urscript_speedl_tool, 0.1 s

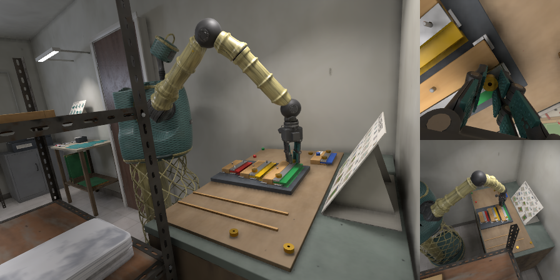R 348 322 971, 0 100 1, 100 0 5, 20. Camera 404, -2 19 98, 99 12 0

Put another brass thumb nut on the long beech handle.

speedl(in_tool([0.001, 0.000, 0.005, -0.04, -0.04, 0.17]), a=5)
rq_move(255)
